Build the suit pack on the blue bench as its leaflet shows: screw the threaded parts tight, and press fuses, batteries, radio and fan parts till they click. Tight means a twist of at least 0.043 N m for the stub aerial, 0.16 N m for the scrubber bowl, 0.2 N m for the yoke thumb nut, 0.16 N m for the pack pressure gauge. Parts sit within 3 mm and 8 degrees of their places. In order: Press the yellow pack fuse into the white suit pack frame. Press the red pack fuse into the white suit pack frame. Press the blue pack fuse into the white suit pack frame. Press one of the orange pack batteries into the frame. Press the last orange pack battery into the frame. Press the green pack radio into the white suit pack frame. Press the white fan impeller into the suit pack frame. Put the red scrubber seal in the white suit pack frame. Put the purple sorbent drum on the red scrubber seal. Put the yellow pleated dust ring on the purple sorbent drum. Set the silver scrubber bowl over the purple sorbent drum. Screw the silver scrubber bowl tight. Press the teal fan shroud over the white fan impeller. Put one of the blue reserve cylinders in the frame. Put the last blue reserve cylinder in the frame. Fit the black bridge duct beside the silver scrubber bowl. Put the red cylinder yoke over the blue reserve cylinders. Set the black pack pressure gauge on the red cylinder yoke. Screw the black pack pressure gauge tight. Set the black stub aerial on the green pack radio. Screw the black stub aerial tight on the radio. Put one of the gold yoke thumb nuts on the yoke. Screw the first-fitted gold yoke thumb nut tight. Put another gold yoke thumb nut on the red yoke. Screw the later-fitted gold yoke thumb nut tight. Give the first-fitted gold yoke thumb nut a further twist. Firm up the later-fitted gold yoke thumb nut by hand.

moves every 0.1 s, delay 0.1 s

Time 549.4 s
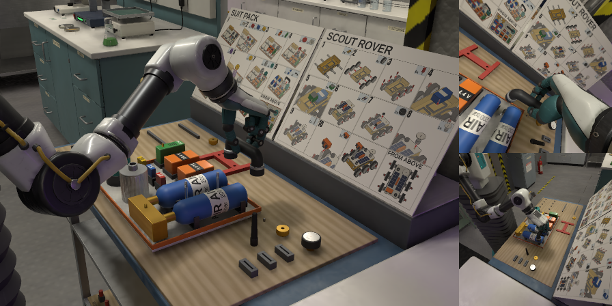C524 R507599476501600499584499554018t515531624i524564625m506564625r490543556l478541551e435586412

R498498501
R498498502
hold
hold
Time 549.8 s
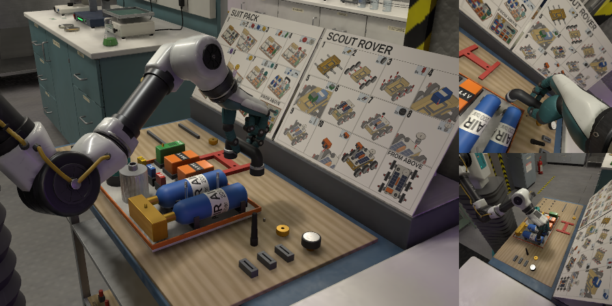C524 R507599476501600499584499554018t515531624i524564625m506564625r490543556l478541551e435586413

hold
B499502500
B497508500
B494518500
B491530500
